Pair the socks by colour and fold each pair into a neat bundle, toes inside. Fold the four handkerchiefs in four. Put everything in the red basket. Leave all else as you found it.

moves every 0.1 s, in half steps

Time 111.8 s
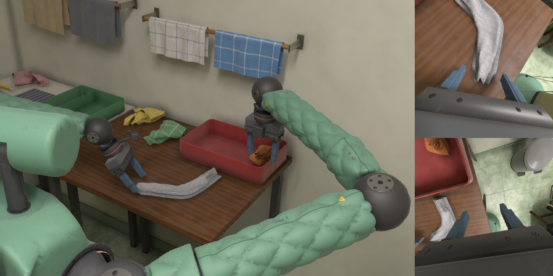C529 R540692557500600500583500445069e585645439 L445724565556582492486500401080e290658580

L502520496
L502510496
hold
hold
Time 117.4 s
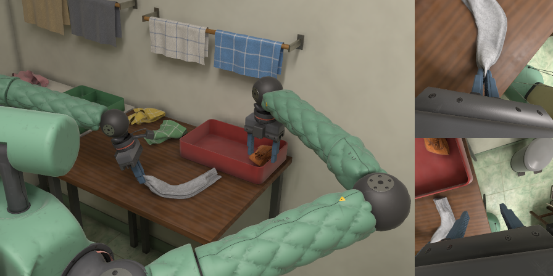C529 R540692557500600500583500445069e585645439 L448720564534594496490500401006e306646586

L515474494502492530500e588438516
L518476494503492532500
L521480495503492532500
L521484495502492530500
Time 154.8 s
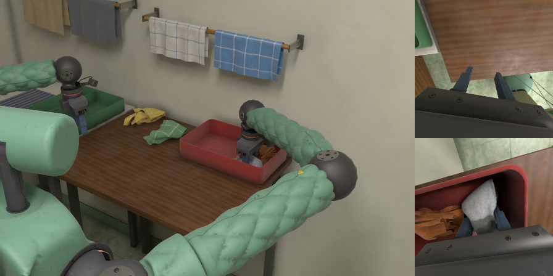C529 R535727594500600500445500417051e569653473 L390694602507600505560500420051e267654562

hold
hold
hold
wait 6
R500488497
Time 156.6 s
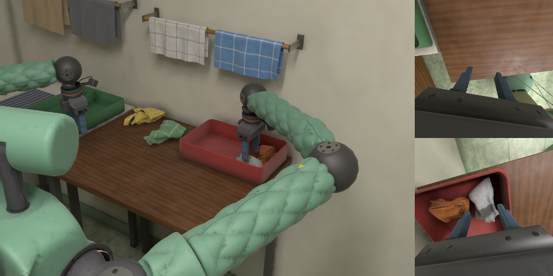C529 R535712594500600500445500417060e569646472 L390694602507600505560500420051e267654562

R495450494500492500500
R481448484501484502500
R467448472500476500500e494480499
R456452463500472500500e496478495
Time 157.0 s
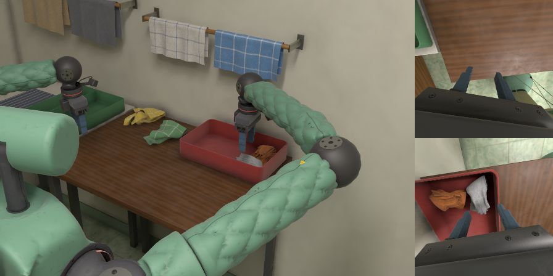C529 R530701591500600500457500410060e569642470 L390694602507600505560500420051e267654562

R450458462500472500500
R450472462500470500500
R453482462500468500500
R456488463500468500500
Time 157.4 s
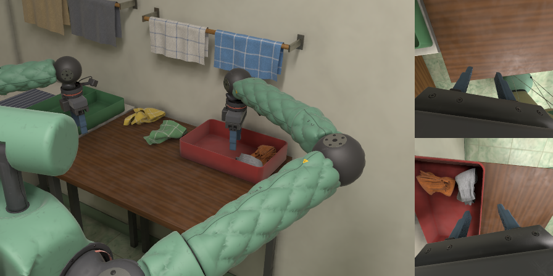C529 R521696584501600501474501403060e569638467 L390694602507600505560500420051e267654562

R456490463498468501500
R456492463498468501500
R456492463500470500500
R455492461500468500500e498500501
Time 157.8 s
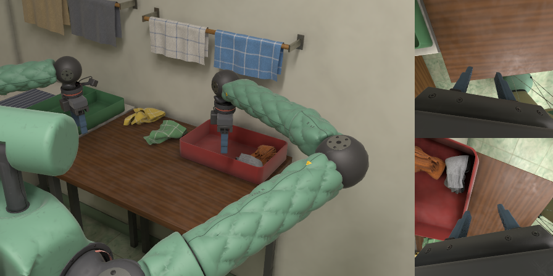C529 R512695577501600500497500400060e571638465 L390694602507600505560500420051e267654562

R455492461500468500500e498502504
R455494461500468500500e498502504
R456496463500470503500e499506506
R462498468500474503500
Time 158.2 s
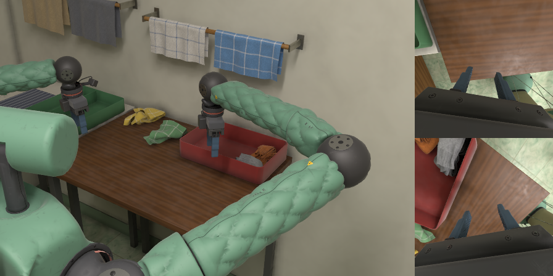C529 R501694569500600500522501402060e571637463 L390694602507600505560500420051e267654562

R472498476500482500500
R487498485500490500500
hold
R500498497
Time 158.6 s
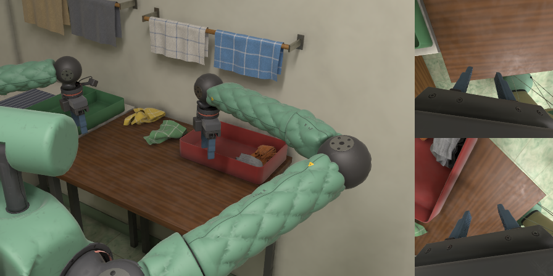C529 R499694567500600500528500404060e571637463 L390694602507600505560500420051e267654562

hold
hold
hold
R500494497502496496490 L505496504500508500474
R498492497506494491500 L511496512501516502500
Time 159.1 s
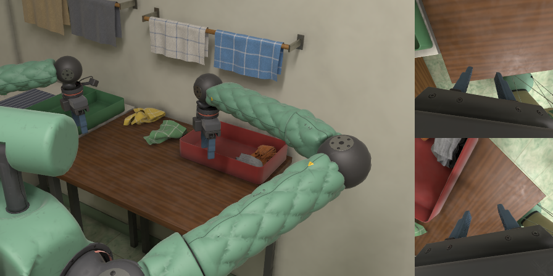C529 R499694567502600501530501405060e571637463 L391694603507600505557500418051e267654562

R498488497509490486500 L518498524501524502500
R498488497512486482500 L522498531500528503500
R496486498515484479500 L523498532500532503500
R495486496515484479500 L525498534501534502500e538474525
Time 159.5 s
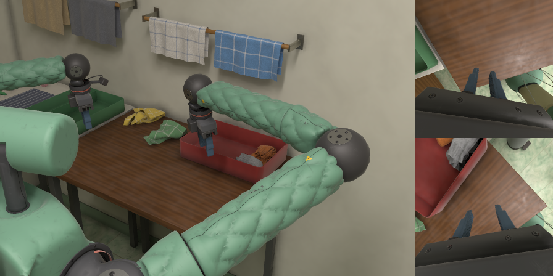C529 R498692567512599509538504408050e570633463 L395694609506600503542501409025e272650566

R495486496513484481500 L523498532501534502500
R496486498513484481500 L523498532501532502500
R496486498515486479500 L523500532500532503500
R496486498515486479500 L523500532500532503500
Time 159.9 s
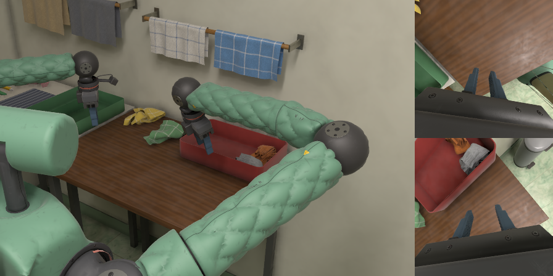C529 R497689567526594523550507414050e568628462 L400695617505600502516501401025e279646570

R496484498513484481500 L525500531502534503500
R496484498513484481500e488480504 L523502532502534503500
R495484496513484481500 L523502532501532502500
R493484497515484479500 L525502534500532503500e545484524
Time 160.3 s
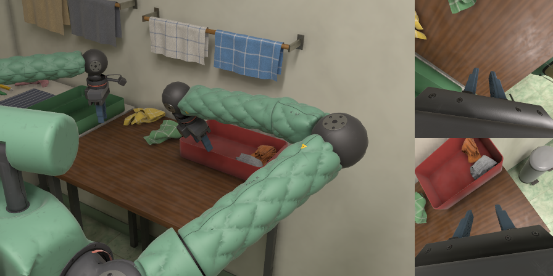C529 R496687567535588533559507420050e566623461 L404696624504600501495501400025e286644574

R494486499515484479500 L525502534500534503500e546482523
R496486498515486479500 L525502531501534502500
R495484496513486481500 L523502532501534502500
R493482497513484481500 L522502534501532502500
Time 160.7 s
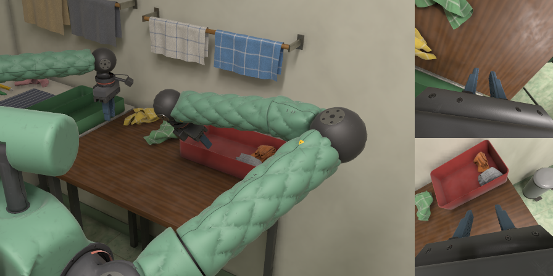C529 R495684567543577547570505428050e565619460 L410697632502600500468501405025e293642578

R493486497513484481500 L523504532500532503500
R493486497515484479500 L523506532501532504500
R492484499516484481500 L525504531502534503500e548494522
R492482499519484482500 L525504531501534502500e548496522
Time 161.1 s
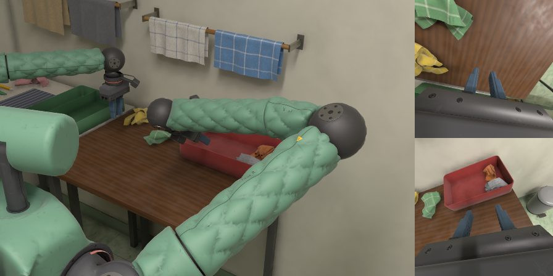C529 R493682568547565560578502437050e564617459 L415699639500600500446500416025e301641582

R492482499520484483500 L526508533500532500500e548500522
R489482498524482485500 L530512535500532500500e552504524
R489482498525482487500 L535516534502532499500e555506525
R489482498525482487500 L537520530502530499500
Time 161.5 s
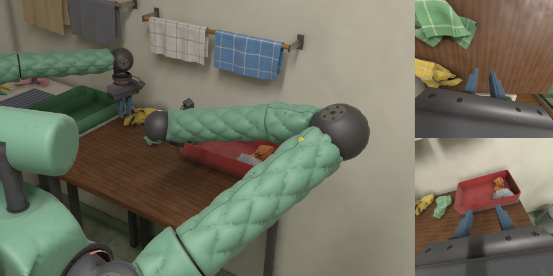C529 R491678568545549575585502448050e565616457 L421703647500600500428500430025e309640585

R489482498525482487500 L537524530502530499500
R489482498525482487500 L536528529500532500500
R489484498525480487500 L535530524501532502500
R492486499525482487500e514518495 L534530520501532502500
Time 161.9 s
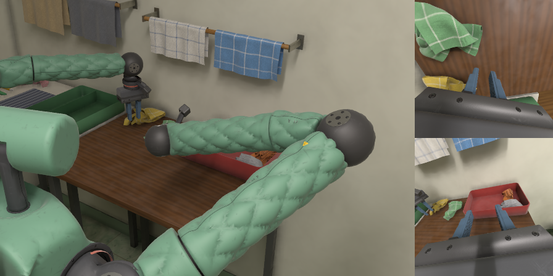C529 R489676568539533586591502458050e567618454 L428708652500600500416499446025e318643589

R493486497525482487500 L532532517502530499500
R493486497523484488500 L528534512502526499500e543514516
R496492498516488491500 L524542505502520499500
R499494498511492495500e506510501 L524542502500514500500
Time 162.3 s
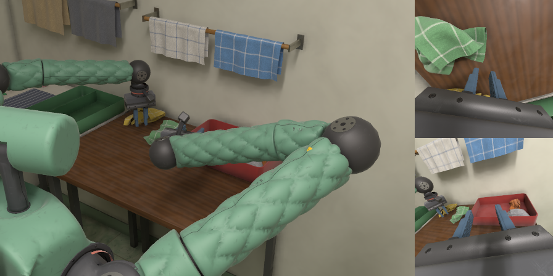C529 R487674568530515594595500469050e570621453 L434718656500600500407500464025e324645592

R496498498508494497500e475458503 L519538499500508500500
R498498497506496498500e446406500 L513530498
R499496496e453422500 L505514496
Re481472501
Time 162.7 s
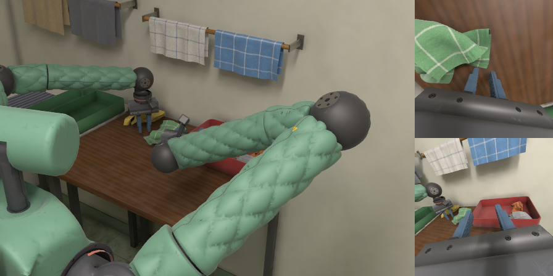C529 R487674568528512595596499472050e562607452 L436723656500600500406500466025e327648593

R505498496
hold
hold
hold
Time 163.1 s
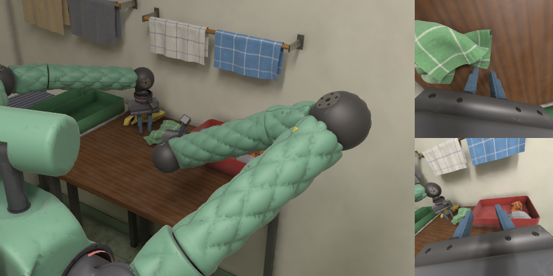C529 R488674568528512595596500472050e562606451 L437723656500600500406500466025e328648593

hold
R498498497 L498496497
hold
hold
hold
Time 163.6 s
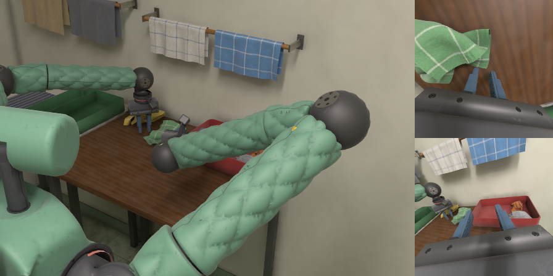C529 R487674568528512595596500472050e562606452 L436723656500600500406500466025e327648593

L505498496
L508500494
L511504492
L513506491
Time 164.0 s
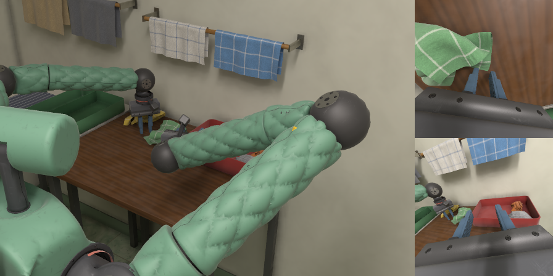C529 R487674568528512595596500472050e562606451 L438724655500600500406500466025e328648594

L511510492
L508512494
L504512495
L502508496
